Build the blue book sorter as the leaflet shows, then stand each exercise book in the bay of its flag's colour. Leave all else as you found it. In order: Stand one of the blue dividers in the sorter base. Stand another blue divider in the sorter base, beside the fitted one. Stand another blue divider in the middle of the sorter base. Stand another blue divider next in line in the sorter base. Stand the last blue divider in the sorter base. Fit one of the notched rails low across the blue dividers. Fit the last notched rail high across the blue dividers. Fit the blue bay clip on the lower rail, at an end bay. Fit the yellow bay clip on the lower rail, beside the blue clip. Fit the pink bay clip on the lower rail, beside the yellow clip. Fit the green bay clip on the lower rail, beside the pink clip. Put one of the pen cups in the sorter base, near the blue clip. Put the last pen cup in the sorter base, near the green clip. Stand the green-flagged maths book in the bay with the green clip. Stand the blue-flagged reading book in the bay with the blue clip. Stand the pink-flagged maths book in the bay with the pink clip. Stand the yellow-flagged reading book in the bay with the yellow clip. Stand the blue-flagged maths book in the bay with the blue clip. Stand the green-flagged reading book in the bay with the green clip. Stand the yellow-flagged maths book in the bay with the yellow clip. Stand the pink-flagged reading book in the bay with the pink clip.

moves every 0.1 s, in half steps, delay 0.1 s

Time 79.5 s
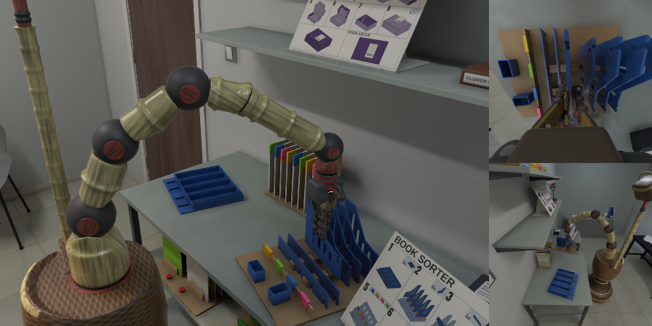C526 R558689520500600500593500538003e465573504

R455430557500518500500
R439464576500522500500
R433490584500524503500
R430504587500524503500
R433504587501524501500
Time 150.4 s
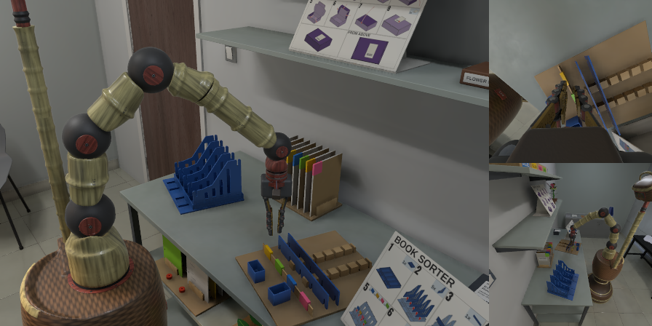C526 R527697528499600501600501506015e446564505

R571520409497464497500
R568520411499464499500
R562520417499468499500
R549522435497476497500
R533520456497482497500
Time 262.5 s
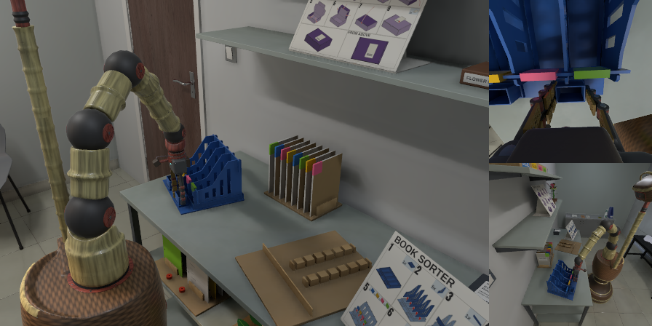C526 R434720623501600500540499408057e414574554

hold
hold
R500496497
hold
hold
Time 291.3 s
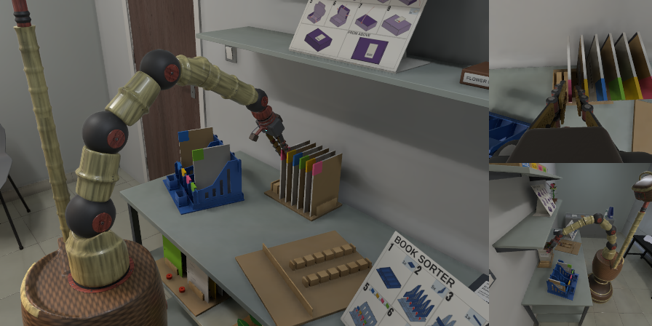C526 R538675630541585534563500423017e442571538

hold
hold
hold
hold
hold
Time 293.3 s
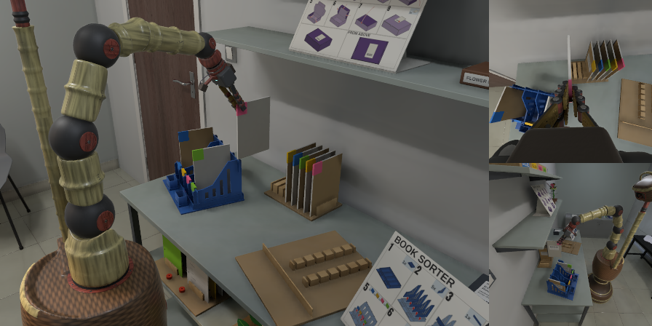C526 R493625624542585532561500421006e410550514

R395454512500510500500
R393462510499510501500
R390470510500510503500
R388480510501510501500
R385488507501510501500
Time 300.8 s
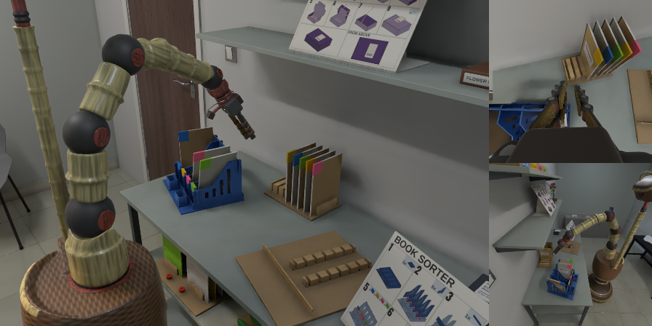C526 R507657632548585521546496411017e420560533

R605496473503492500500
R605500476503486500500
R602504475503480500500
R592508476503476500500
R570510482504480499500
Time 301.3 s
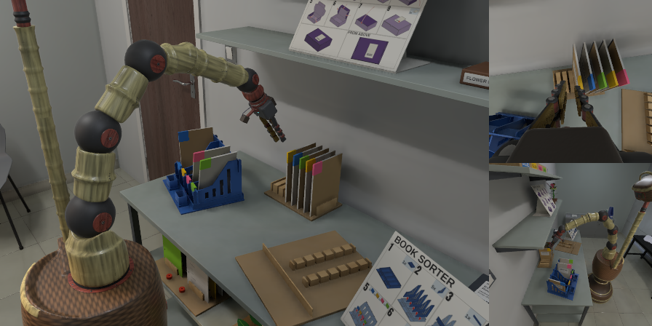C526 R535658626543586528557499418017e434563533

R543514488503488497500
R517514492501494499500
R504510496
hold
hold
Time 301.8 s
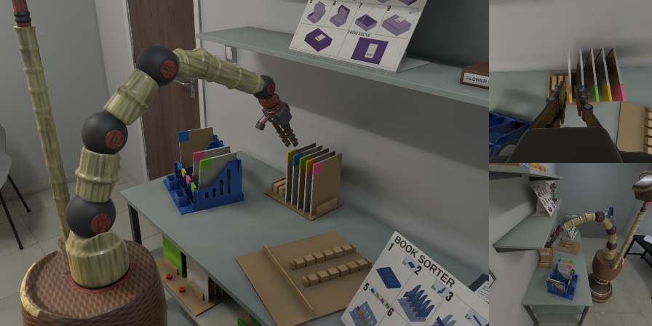C526 R543662624540585533564500423017e442567533

hold
R497514497
R496532498
R496546498
R499542499
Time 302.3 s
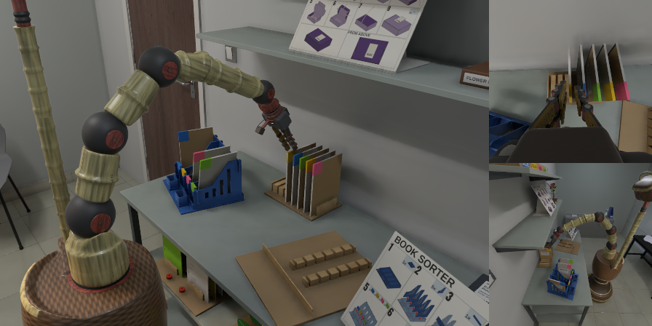C526 R543667624540585533563500423017e443568534

R499536496
R499524496500500500483
R497512497
R499502499
hold
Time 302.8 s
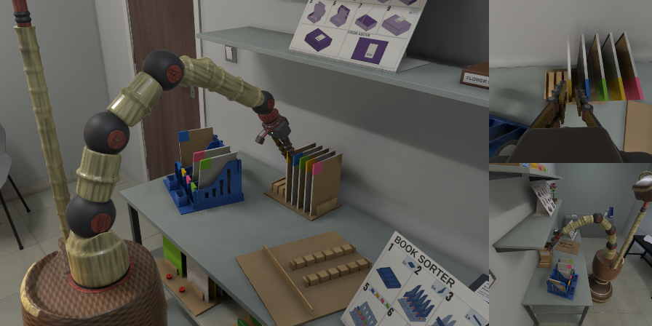C526 R543675624540585533563500423013e444570536

hold
hold
hold
hold
R497472497
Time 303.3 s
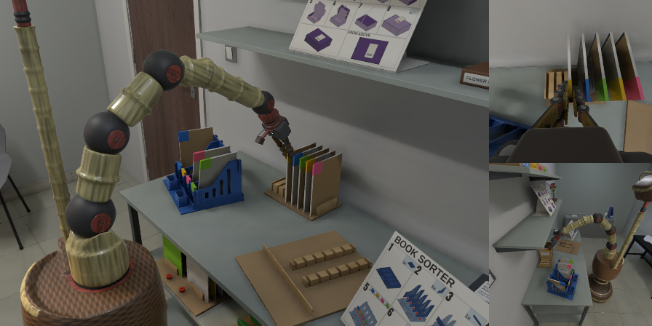C526 R543675624540585533563500423006e445570536

R497446497
R496412496
R488398492
R470396487500498500500
R447406483
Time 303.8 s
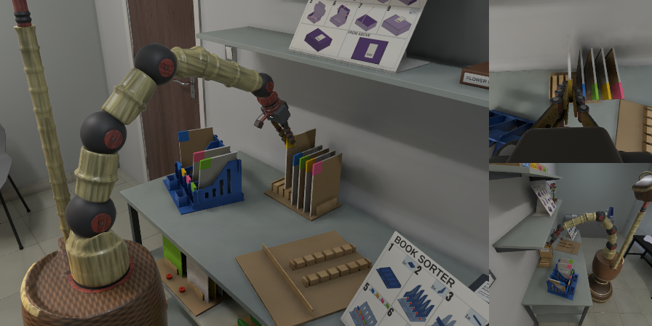C526 R540655623540585533564500423006e438564530

R425426479500496500500
R409442477
R401454479500498500500
R399454486500498500500
R400454499
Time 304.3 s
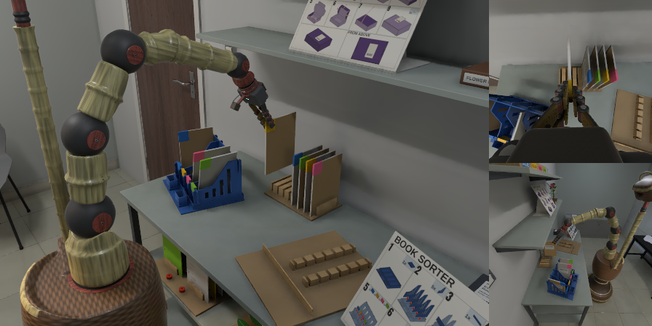C526 R519640619540585534565499424006e424555521

R403450512
R407446525
R410442535
R412440539501500501500
R413440538
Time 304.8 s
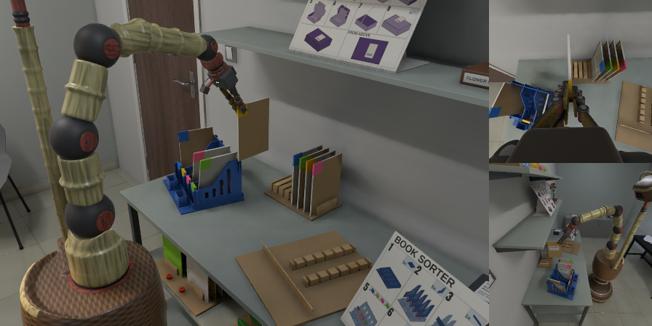C526 R494627625540585534566499425006e411550513

R412440537501500501500
R412440537
R409446536501502501500
R406454536501504501500
R401464533500506500500
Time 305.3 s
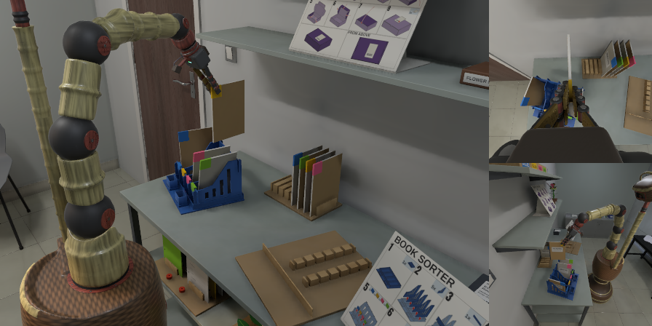C526 R470612635540585533564500423006e405549513

R397478529500508500500
R394492526501512501500
R394506520501514501500
R396520516501516501500
R397534512501516501500
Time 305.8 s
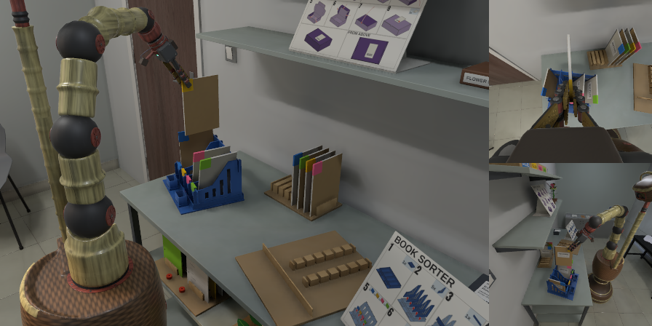C526 R443610643544585529556499417006e400549517

R403548509501516501500
R410560508500516500500
R425572506499514501500
R439586504500512503500
R459592502501508501500
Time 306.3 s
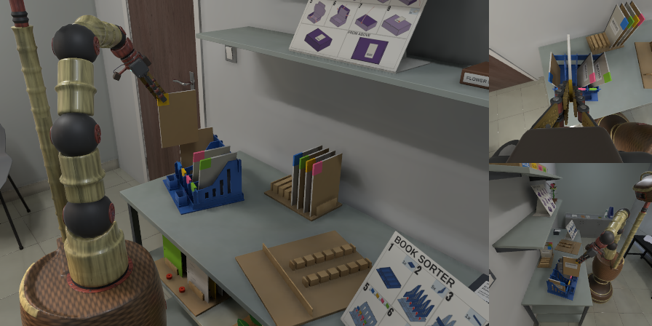C526 R419627646548585522543499410006e394552525

R473592500501504501500
R486574496
R494554497
R497530497
R499516496
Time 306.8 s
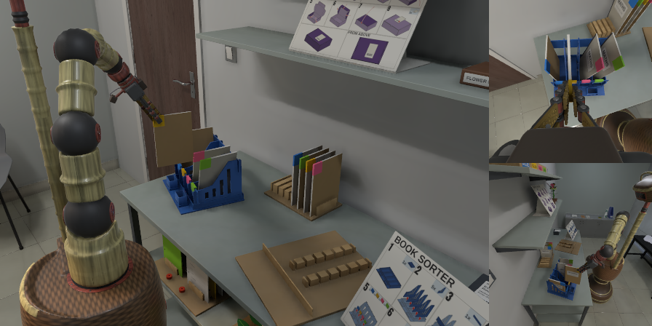C526 R414647646548585521540500408006e392556531

R499504496
Re498498515
hold
hold
hold
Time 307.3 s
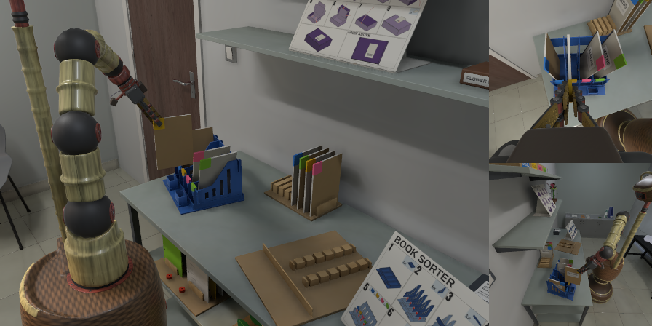C526 R414649646548585521540500408006e392556532

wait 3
R518496505
R540496515500500497500
R561496523
R571496528
R575496529
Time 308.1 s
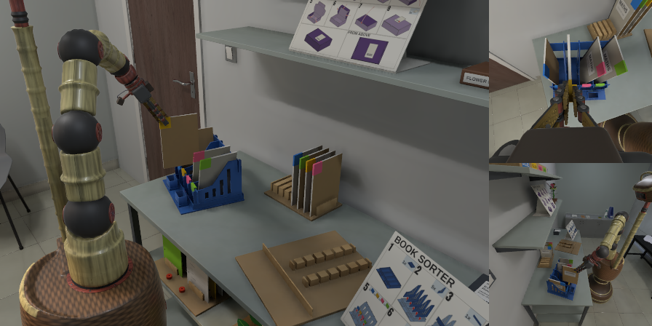C526 R422649650548585520540499409006e394557535

R574496528502500496500
R564504523
R549514518
R526526508
R507538502
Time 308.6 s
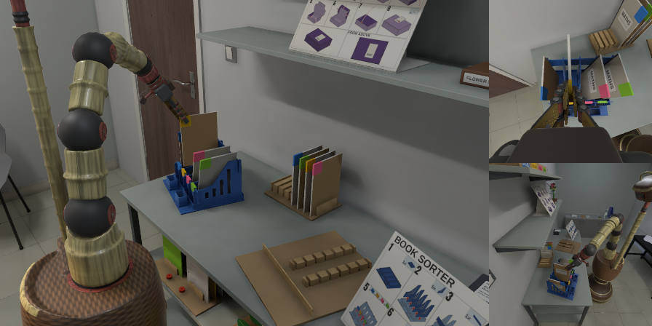C526 R440651657549585520540499408006e399560542

R496550498
R491556502499498499500
R489560512493500495500
R489558521490500495500
R489548521490500495500
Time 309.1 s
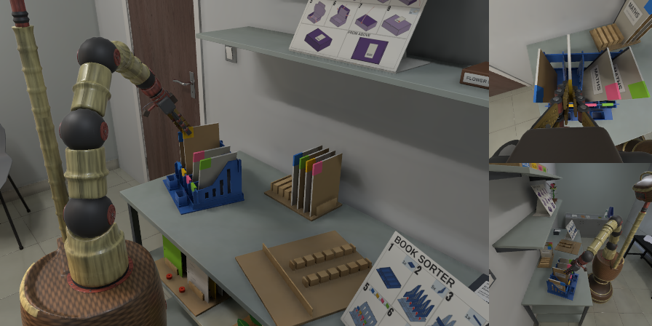C526 R440665659550584519541496409006e399565549

R494536511494500497500
R496524501
R497516497
R497506497
hold
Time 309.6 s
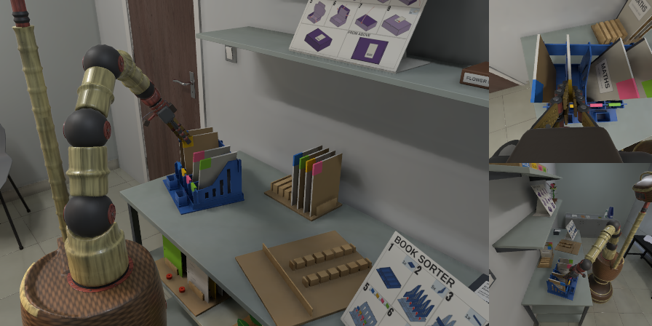C526 R439676663552584515540491409006e399571557

hold
R499502496499500501510
R499502496499500501507
hold
hold
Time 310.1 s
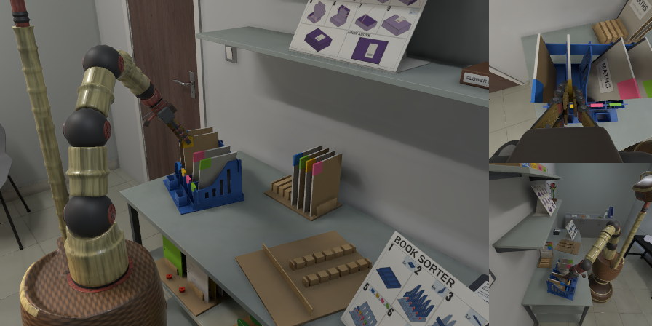C526 R439676663552584515540491409006e399571557

R499498496500500500500
R500494497
hold
hold
R500474497
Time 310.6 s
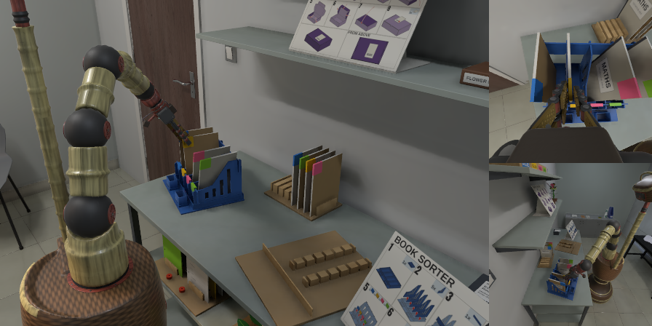C526 R438677663552584514540491409013e399571557

R502446496
R505416493
R513406488500498500504
R539418478501492501500
R571444465504486502500
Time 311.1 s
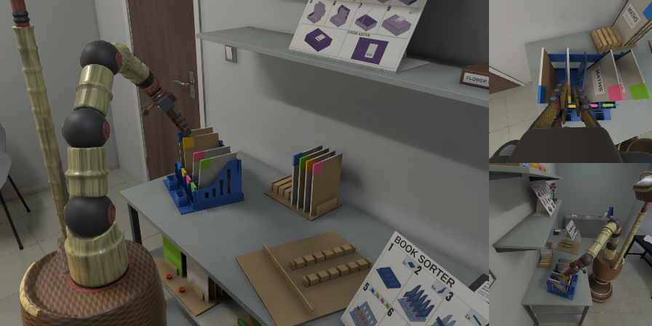C526 R441660661552584515542491410013e400564549

R593466457504486502500
R596482454503486500500
R596492457503488500500
R597494458503490500500
R599494457501492501500
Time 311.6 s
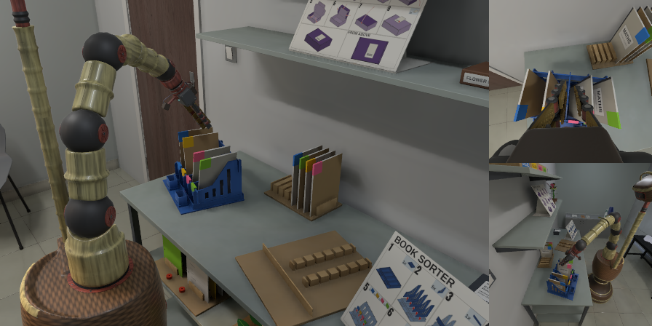C526 R466654651548584525553495415017e409559537

R599496457501492501500
R600496456503492500500
R600498456501494499500
R599500457501496499500
R598502460501496499500
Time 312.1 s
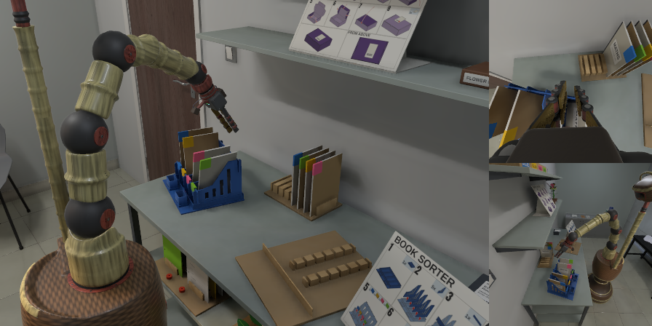C526 R493654640544585529559497419017e418558531

R599502457501496499500
R599502457
R597504455501498499500
R597506455501498501500
R600504456501498501500
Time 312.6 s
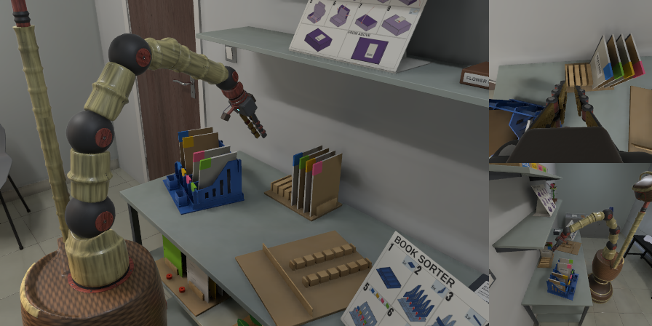C526 R520656629543585531562498421017e429560530

R599506457501498499500
R594506458501498499500
R586504461
R564508469
R541514479501500499500
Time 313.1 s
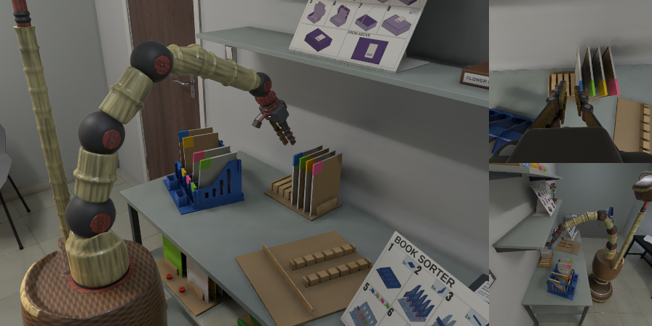C526 R543659620541585533563500422017e440564530

R518512490
R505508493
R499502496
hold
R500498497
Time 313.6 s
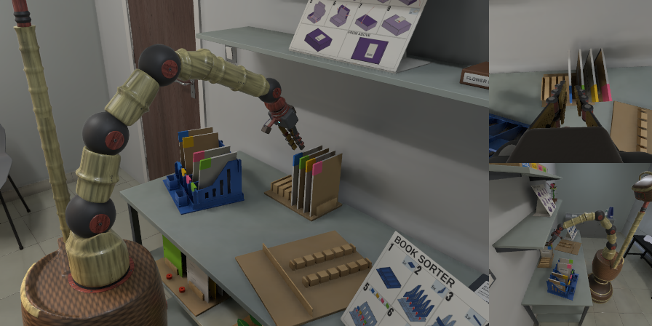C526 R549662617541585534563500422017e443566530

hold
hold
hold
R497512497499498501500
R496530498
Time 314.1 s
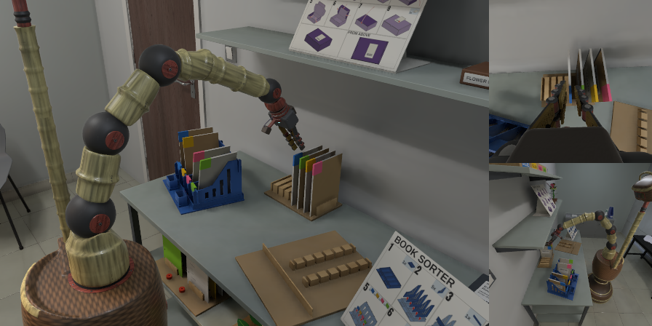C526 R549662617542585534563500422017e444566531

R497542497
R499540499
R497534497
R497526497500500500483
R497514497
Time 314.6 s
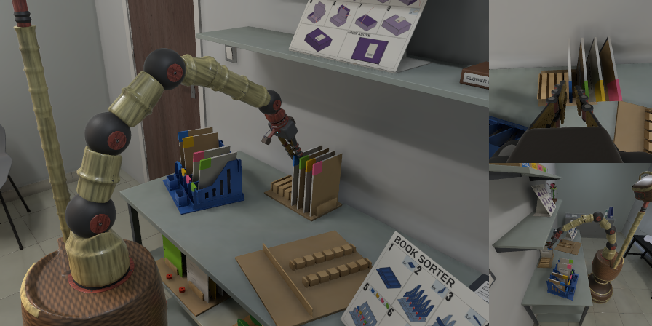C526 R548673617541585533564500423017e446569533

hold
R500496497
R500496497
hold
hold
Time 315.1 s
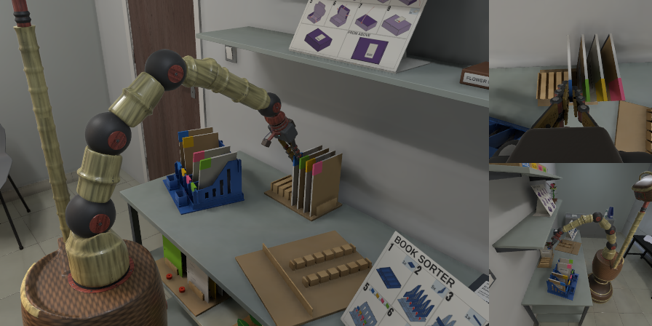C526 R548675617541585533564500423006e447570533

hold
hold
R500472497
R497444497
R493410495
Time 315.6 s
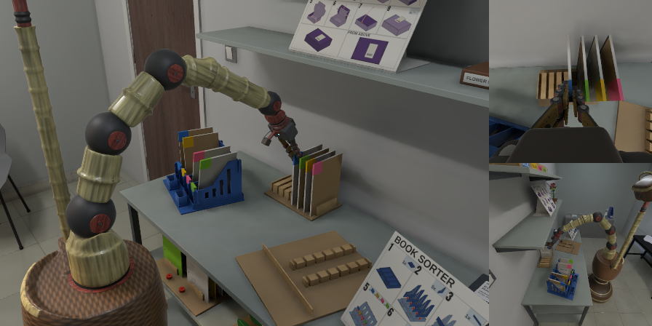C526 R549672617541585533564500423006e446569533

R482396495
R463392495500502500500
R444402494500504500500
R424420496500504500500
R408436497501506501500
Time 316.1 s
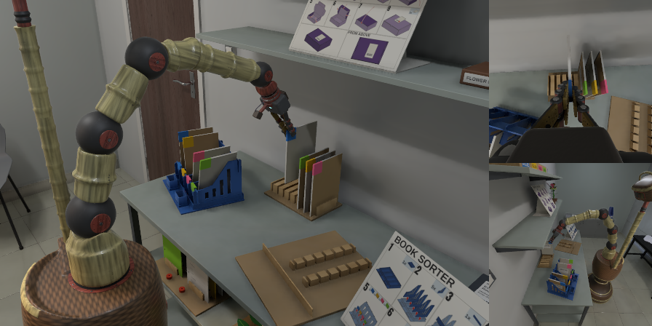C526 R539647617541585532562499422006e436561527

R397450496501506501500
R395456500500506500500
R393458507500508500500
R394456514500510503500
R398454522500510503500
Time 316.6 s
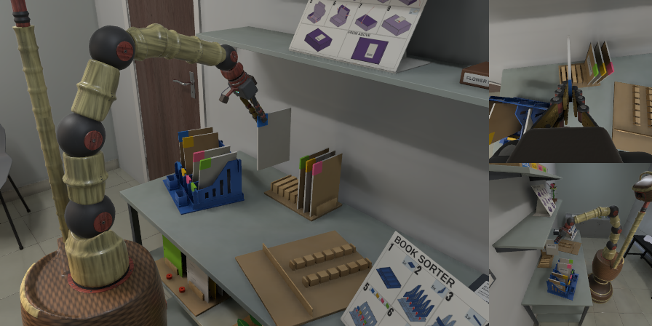C526 R512634618544585530557499418006e418552518

R401452527501510501500
R402452532501510501500
R402450535500510500500
R403450536500512500500
R405450538501512501500
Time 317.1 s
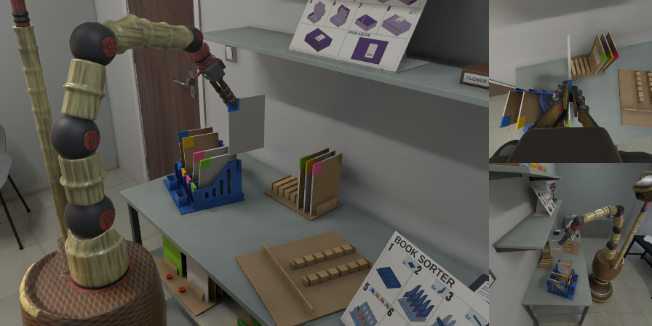C526 R486622626546585525548499412006e408550515

R405448538501510501500
R405450535501510501500
R403450536501512501500
R403450536500512500500
R402456537500508500500
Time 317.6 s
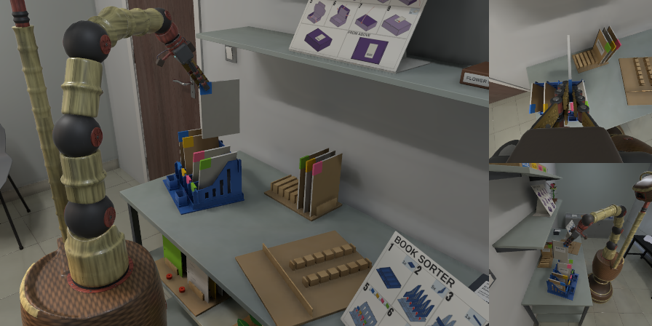C526 R460609636549585520538500408006e403549519

R400460539501506501500
R399466537501504501500
R396474537
R395484538500496500500
R395498538500494500500
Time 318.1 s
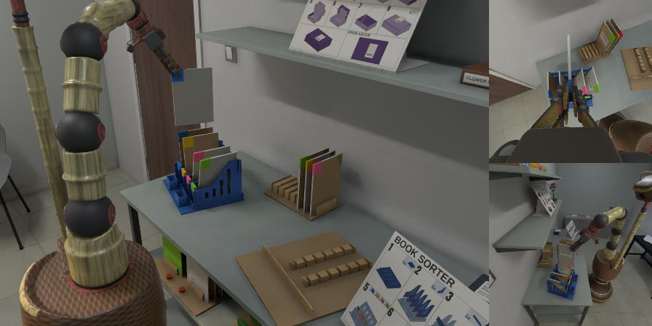C526 R433600647549585518534500406006e398551528

R399518537500492500500
R409540534501492501500
R434570522501494501500
R460594512501496501500
R483608505
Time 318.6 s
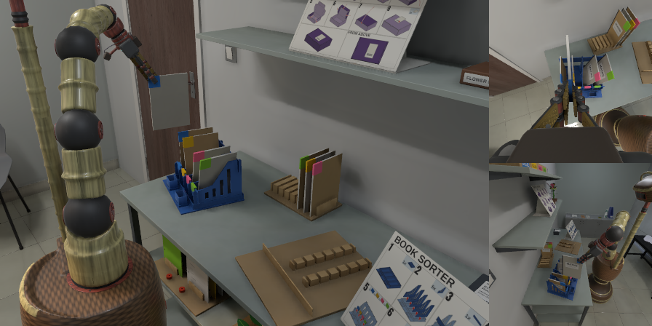C526 R410615656548585520540499408006e390555537

R496608498e498508518
R500606497e499510520
R499600496e499514523
R497584497e497518524
R497558497e497514521
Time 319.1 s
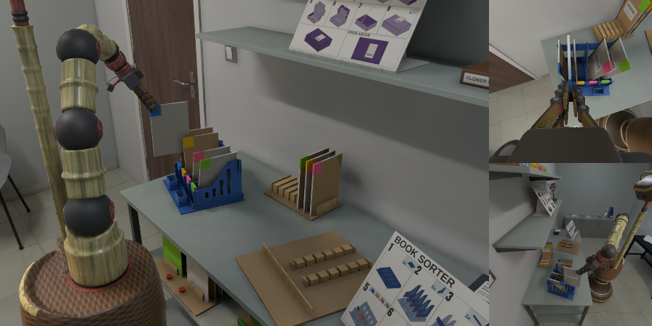C526 R410641656548585521540500408006e390557539

R499532496e499510517
R500516494e499508514
Re501506513
R500498497
hold
hold
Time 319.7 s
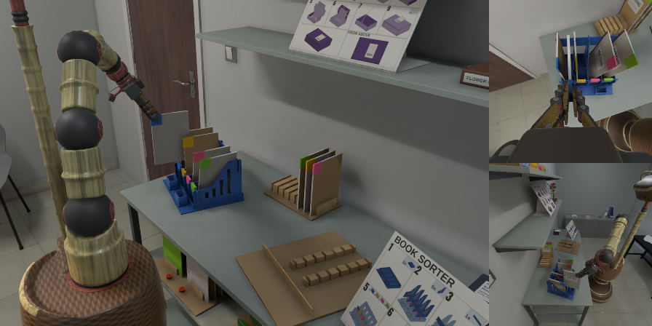C526 R410648656548585521540500408006e390558541

R497496497
hold
hold
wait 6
R522496507
R547496517500498497500
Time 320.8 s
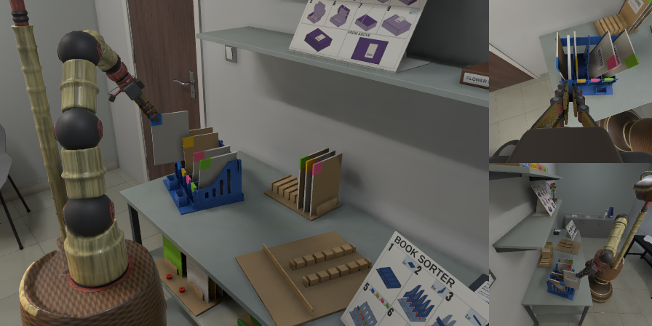C526 R409648657548585521540500408006e390559541

R569498526
R580498532
R583496533
R579498531500500497500
R558510523
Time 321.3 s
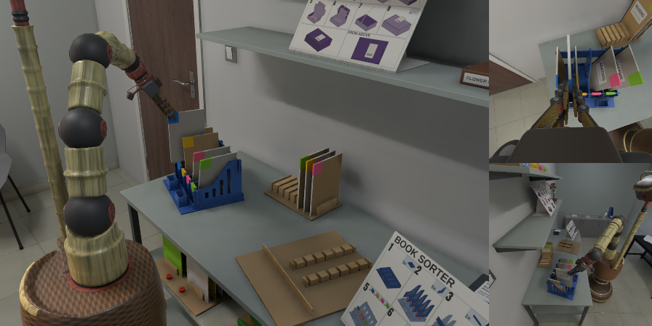C526 R428649664548585521541499409006e396562547

R536526513
R514542504
R499556499
R491564502497498497500
R491568508493498495500
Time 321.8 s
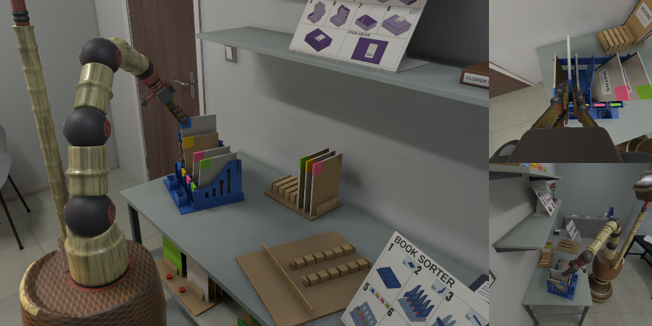C526 R437659668549585520541499409006e399566553

R492560512492500497500
R494550511494500497500
R497534503497500497500
R499522496
R499508496
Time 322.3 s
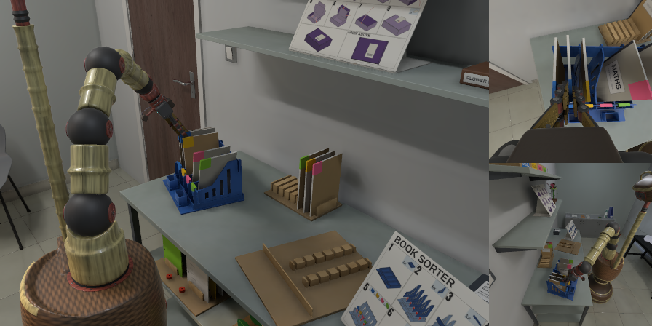C526 R435674671551584516541492409006e398573563

hold
hold
R499500499499500501510
R499500496500500500507
hold
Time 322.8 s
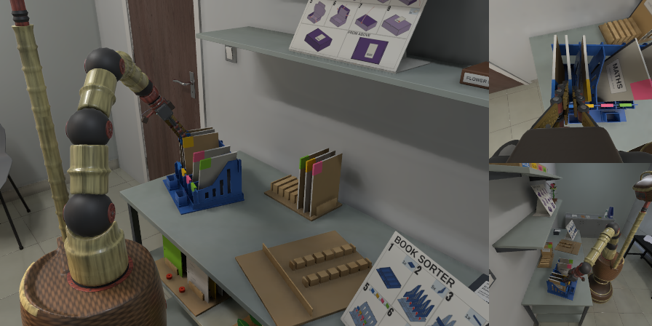C526 R435676671551584516541492409006e398574563

hold
R500500497
hold
hold
hold
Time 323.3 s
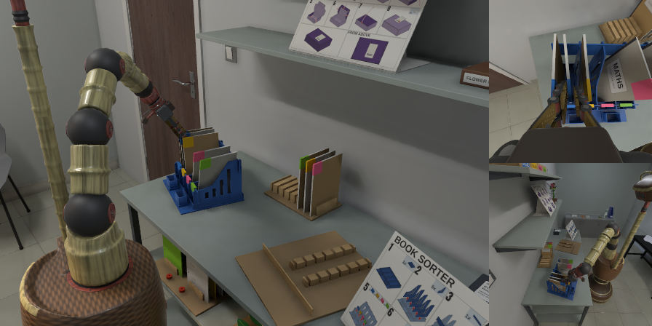C526 R435676671551584516541492409013e398574563

hold
hold
R500472497
R500444497
R503414494
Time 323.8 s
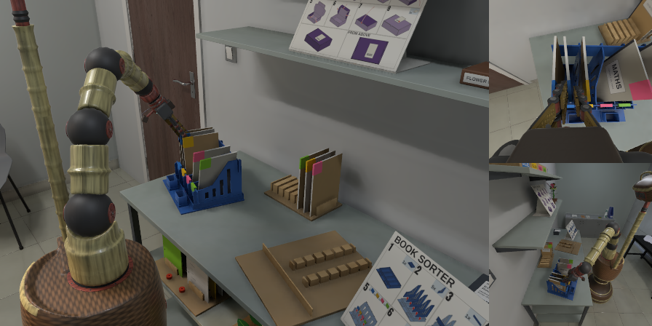C526 R435671671551584516541492409013e398572561

R511404488500498500504
R538410476501496501500
R566432462501492501500
R587462453501490501500
R596482451503490500500
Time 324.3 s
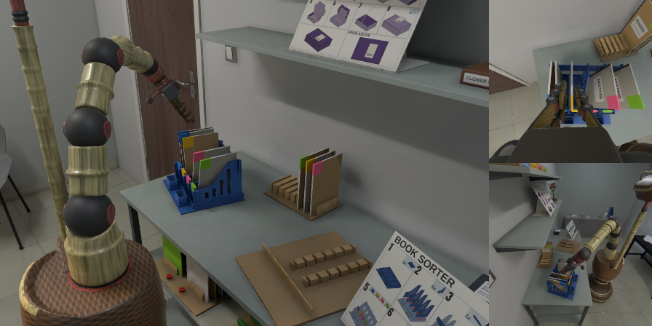C526 R448652664549585520546494412017e403563550

R597494450503492500500
R596496448503494500500
R596498448500496500500
R599498448500496500500
R597498450
